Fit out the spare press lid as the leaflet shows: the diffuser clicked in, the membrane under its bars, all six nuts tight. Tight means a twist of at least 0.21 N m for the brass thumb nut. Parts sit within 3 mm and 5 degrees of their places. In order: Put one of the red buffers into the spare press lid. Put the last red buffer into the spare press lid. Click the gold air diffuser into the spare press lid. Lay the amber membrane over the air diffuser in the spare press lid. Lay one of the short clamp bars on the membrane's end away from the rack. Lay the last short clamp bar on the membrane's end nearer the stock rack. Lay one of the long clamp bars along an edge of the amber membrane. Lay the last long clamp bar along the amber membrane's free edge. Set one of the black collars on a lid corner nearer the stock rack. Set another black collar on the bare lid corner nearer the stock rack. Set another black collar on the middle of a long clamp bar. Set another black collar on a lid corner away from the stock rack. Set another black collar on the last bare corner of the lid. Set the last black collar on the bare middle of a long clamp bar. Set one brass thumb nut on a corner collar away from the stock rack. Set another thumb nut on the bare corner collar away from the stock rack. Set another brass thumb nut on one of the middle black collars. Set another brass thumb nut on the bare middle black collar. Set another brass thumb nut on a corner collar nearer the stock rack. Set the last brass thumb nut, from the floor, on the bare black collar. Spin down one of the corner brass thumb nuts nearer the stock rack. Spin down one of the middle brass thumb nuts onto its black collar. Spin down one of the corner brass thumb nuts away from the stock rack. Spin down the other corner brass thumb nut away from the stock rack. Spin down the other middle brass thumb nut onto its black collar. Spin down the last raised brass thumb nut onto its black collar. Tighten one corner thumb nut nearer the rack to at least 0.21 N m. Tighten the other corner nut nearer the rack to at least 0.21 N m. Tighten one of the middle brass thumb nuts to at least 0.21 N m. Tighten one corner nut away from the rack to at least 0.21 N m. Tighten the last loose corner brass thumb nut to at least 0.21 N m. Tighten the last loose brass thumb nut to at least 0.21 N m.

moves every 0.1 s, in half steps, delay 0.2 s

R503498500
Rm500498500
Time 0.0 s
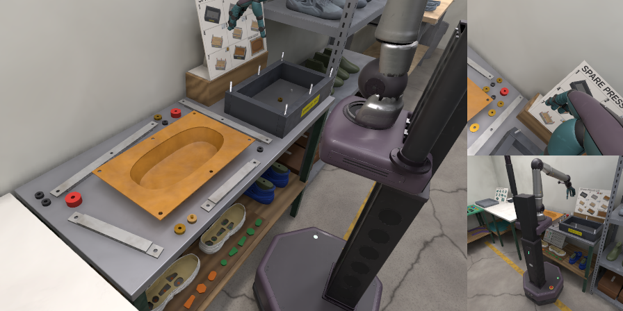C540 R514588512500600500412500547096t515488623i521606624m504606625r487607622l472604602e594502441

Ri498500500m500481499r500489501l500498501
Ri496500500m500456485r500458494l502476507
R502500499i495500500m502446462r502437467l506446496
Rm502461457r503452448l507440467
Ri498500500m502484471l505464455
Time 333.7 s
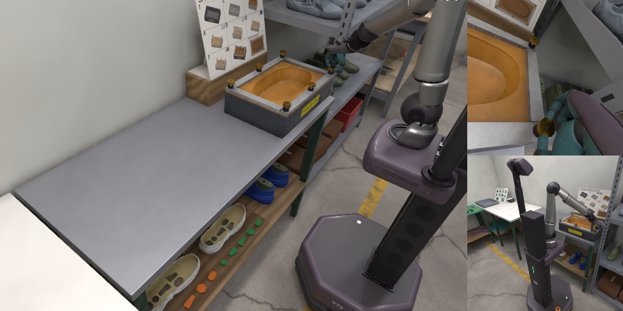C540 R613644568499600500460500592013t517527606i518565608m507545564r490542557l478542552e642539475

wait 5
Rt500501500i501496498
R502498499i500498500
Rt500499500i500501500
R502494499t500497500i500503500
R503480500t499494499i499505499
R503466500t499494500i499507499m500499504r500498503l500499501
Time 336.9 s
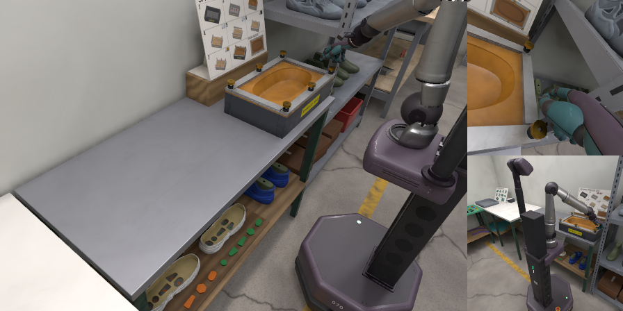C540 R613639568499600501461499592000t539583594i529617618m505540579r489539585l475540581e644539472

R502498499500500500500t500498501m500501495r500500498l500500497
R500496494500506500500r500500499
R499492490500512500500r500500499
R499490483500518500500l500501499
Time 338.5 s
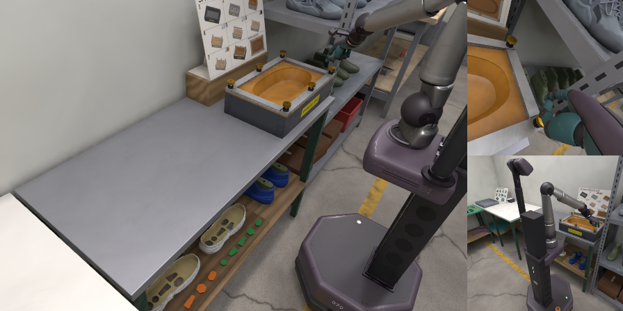C540 R612635560500600500493500600000t533578595i529610622m505540564r490538558l478538554e651538465

R499492483500520500500
R499492483500520500500
R499494483500520500500
R499496483500520500500
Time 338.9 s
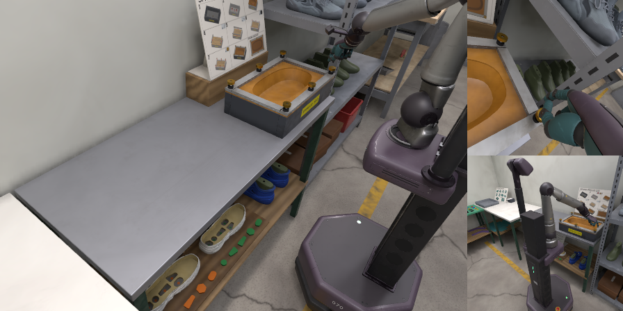C540 R612634558500600500506500600000t533578595i529610622m505540564r490538558l478538554e654538464

R500498484500520500500
R499498483500520500500
R499498483500520500500
R499498483500522500500
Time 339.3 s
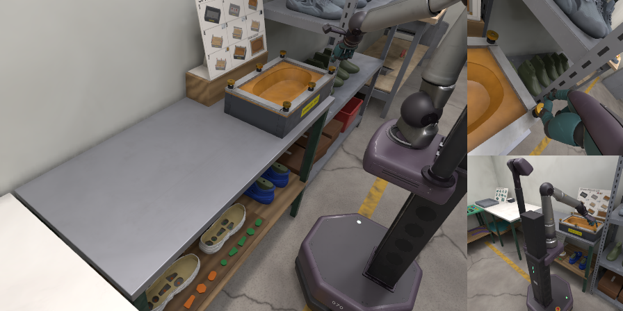C540 R611633555500600501519499598000t533578595i529610622m505540564r490538558l478538554e655538464

R499500483500522500500
R499504483499520498500
R500506484499518498500
R502506490500514500500
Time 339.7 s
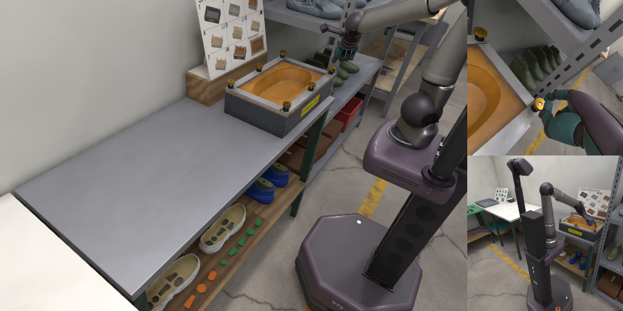C540 R611633552500600501531499595000t533578595i529610622m505540564r490538558l478538554e654538464

hold
hold
hold
R499504496498506501500
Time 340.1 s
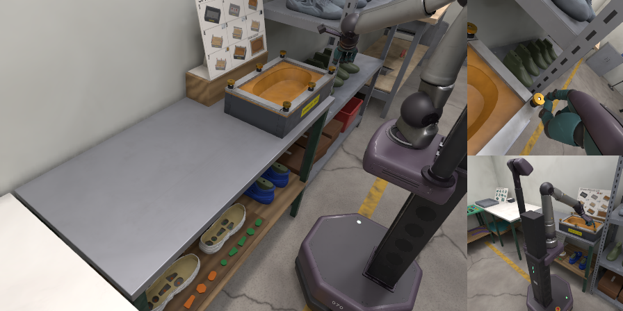C540 R611634550500600501540499592000t533578595i529610622m505540564r490538558l478538554e652538464

R499508493498514501500
R499512490500518500500
R501512489499520498500e462502493
R500512487499520498500e461504491
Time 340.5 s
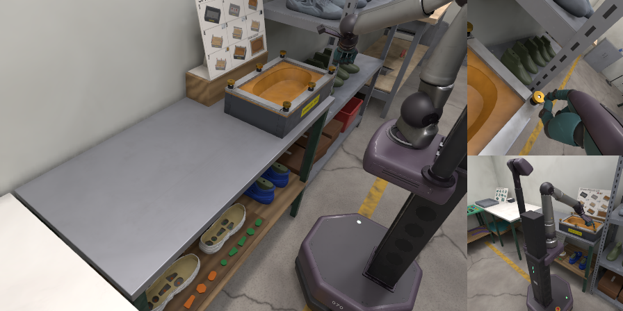C540 R610635549499600500545500590000t533578595i529610622m505540564r490538558l478538554e651538464

R499514490500520500500
R499526496500518500500
R497534503500514500500
R485528507
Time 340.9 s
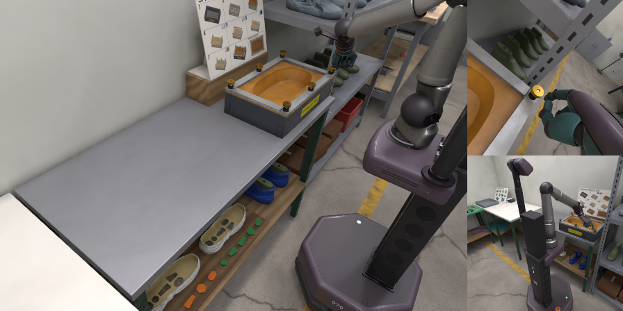C540 R610637547500600500555500584000t533578595i529610622m505540564r490538558l478538554e644538463

R471514509
R467504510
R467500510
R469498519i502501499
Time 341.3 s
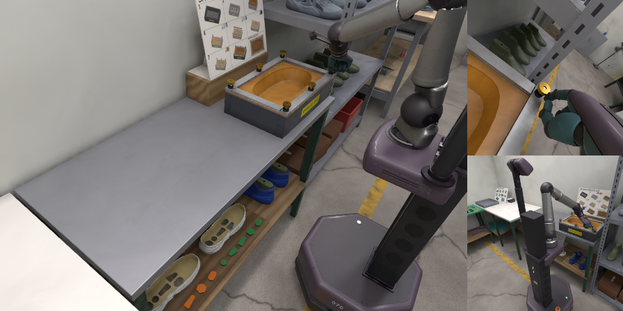C540 R607642548500600500559500581000t533578595i528610622m505540564r490538558l478538554e634540462

R475500526i503501499
R490498535i503503499
R503498534i502502499
R517498530i501504498
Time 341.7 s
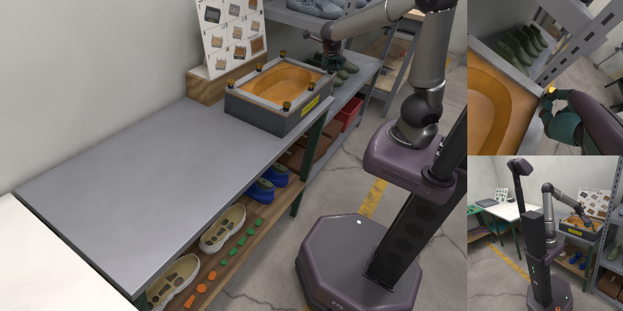C540 R601642551500600500559500581000t533578595i529609622m505540564r490538558l478538554e627542463

R528498524
R536498511
R541498499
R540498485
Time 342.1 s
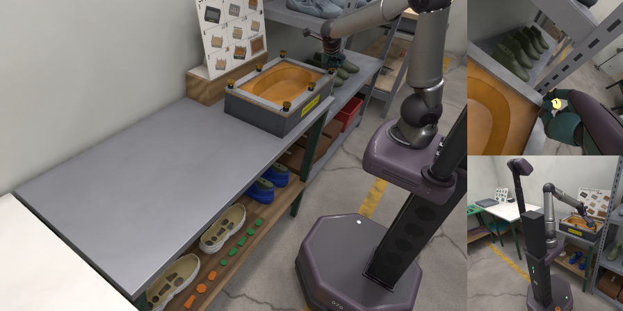C540 R603642556500600500558500581000t533578595i532608621m505540564r490538558l478538554e624543465

R532500473i495502500
R517500464i494500501
R502500462i495497502
R486500465i496495503
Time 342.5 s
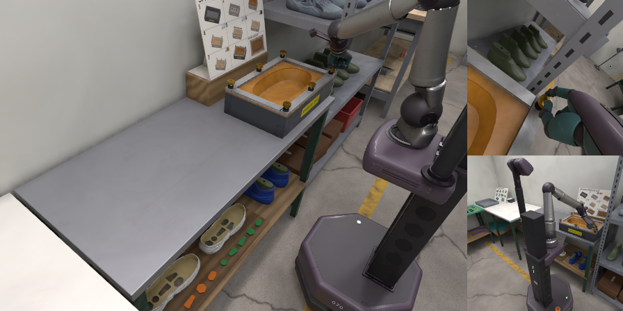C540 R609641554500600500558500581000t533578595i532618617m505540564r490538558l478538554e629542465

R477502473i498492504
R479502481i500491504
Ri500489504
Ri501491503
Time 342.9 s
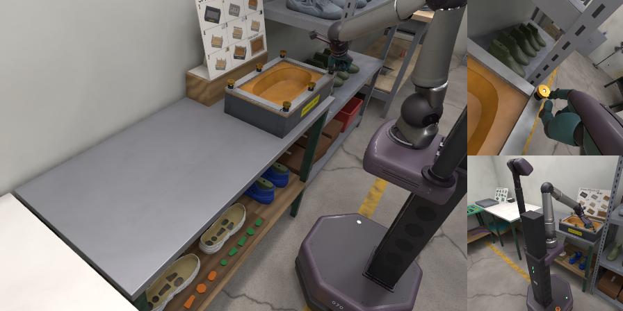C540 R607641549500600500559500580000t533578595i524616619m505540564r490538558l478538554e632541463

Ri502493502
Ri504500500
R500498500i503504499
R491498502
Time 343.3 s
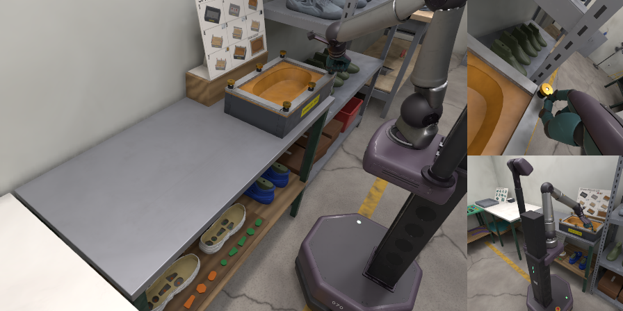C540 R606642548500600500559500581000t533578595i526605623m505540564r490538558l478538554e632541462

R481498508i501503499
R476500518i502503499
R478500527
R490500532i503504498
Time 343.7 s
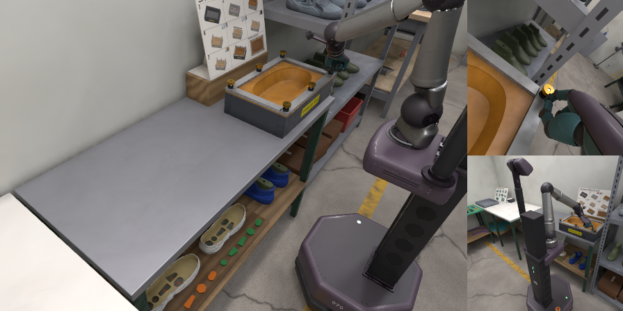C540 R604642549500600500559500581000t533578595i527607622m505540564r490538558l478538554e630541462

R503498534
R517498533i503507497
R528498526
R537500513
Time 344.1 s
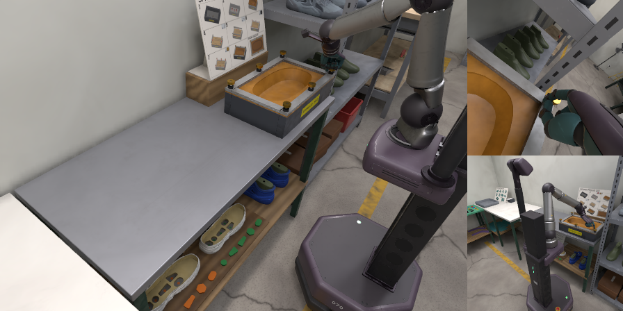C540 R601642554500600500559500581000t533578595i530606622m505540564r490538558l478538554e625543464

R543500501i499506498
R538498486i498504499
R530498474i497502500
R515500466i496500500
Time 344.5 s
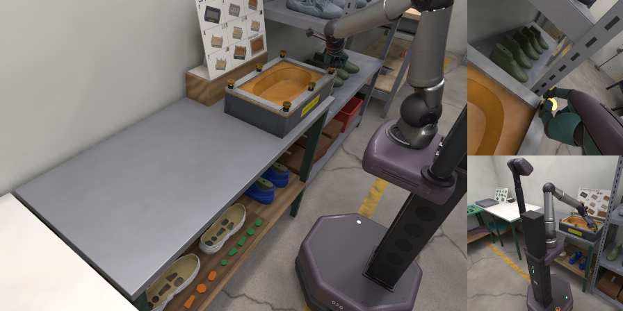C540 R607642556500600500558500581000t533578595i534615619m505540564r490538558l478538554e626543465

R503502463i495499501
R489502465i494494503
R477500473i496491505
R469500485i498489506
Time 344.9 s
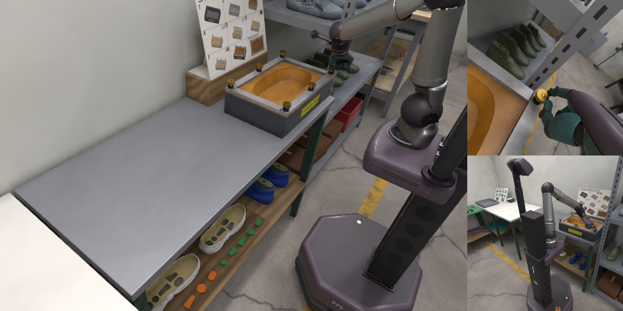C540 R609641551500600500559500581000t533578595i529622616m505540564r490538558l478538554e632541464

R465500499i500489505
R466500513i504492503
R472500526i507495502
R487500534i506496501
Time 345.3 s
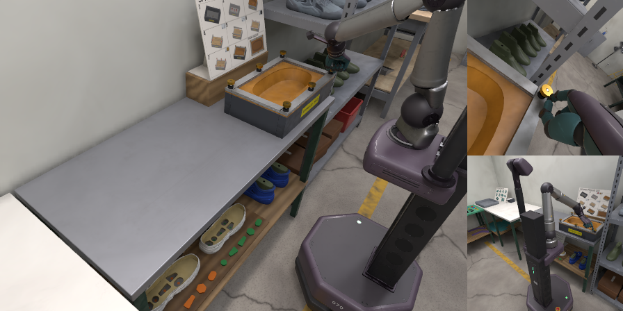C540 R604641549501600500560499580000t533578595i521610622m505540564r490538558l478538554e631541462

R503500534i503497500
R517500530i502502499
R527498522i502504498
R533498511i500503499
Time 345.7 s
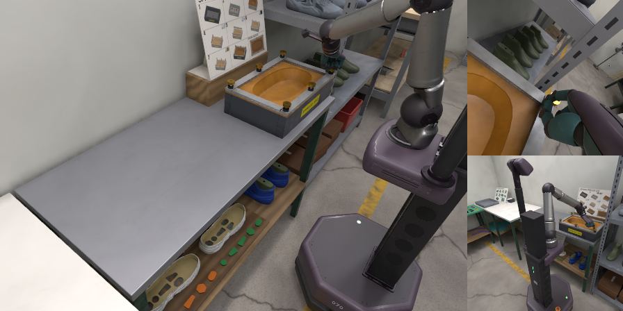C540 R602642554501600500559500581000t533578595i529602624m505540564r490538558l478538554e625543464

R540498500i499504499
R541500486i497506499
R539500475i494507498
R530498464i490508498
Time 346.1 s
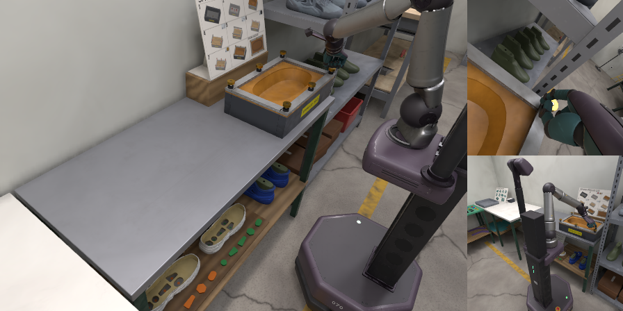C540 R605641556500600500557500582000t533578595i536602623m505540564r490538558l478538554e626543465

R515500459i487501501
R489500462i491498501
R472502474i496496502
R466502487i498496502
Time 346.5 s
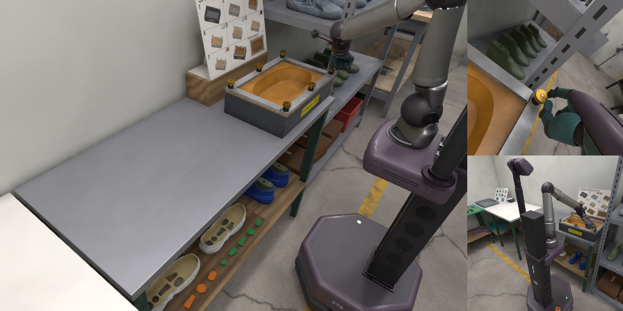C540 R610641551500600500558500581000t533578595i527616619m505540564r490538558l478538554e633541464

R465500499i500493503
R469500513
R474500525i505493503
R487500534i507497502
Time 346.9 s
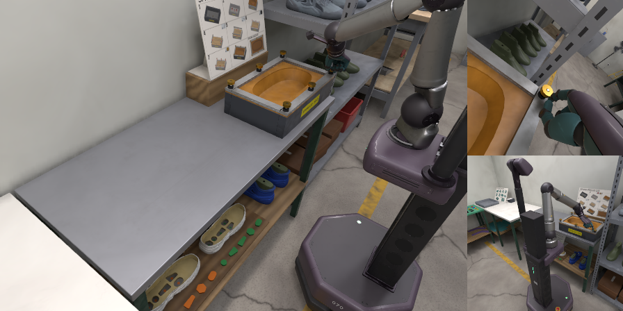C540 R604642549500600500560499580000t533578595i520611620m505540564r490538558l478538554e630541462

R501500536i506500500
R517498533i505501500
R529500525i505503499
R539500514
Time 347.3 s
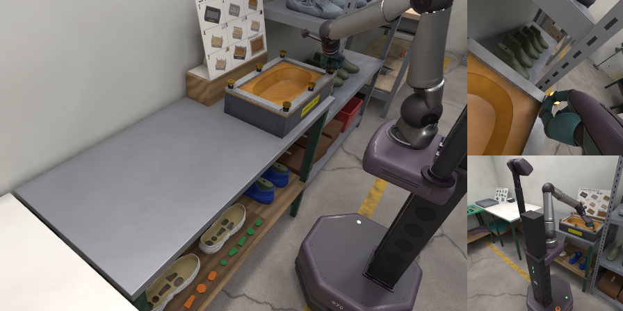C540 R601641554501600500559499581000t533578595i526600624m505540564r490538558l478538554e625543464

R543500501i501506498
R541500486i501508498
R538500473i498510497
R528498465i493510497
